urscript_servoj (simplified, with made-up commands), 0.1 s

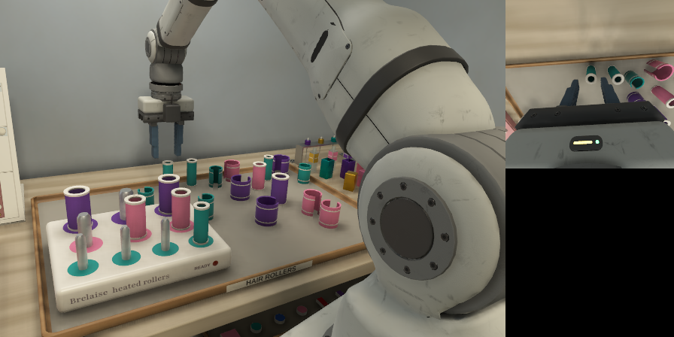R joints 12 51 71 0 58 -1, 716 -133 97, 0 1 -100, -18 -98 -1, 41. Torso joints 512. Camera -19 276 376, 69 -63 -35, -66 -75 7
servoj([0.2015, 0.8892, 1.2411, 0.0078, 1.0093, -0.0207])
rq_move(159)
set_torso([0.512])

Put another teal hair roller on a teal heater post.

servoj([0.2045, 0.8961, 1.2354, 0.0047, 1.0033, -0.0220])
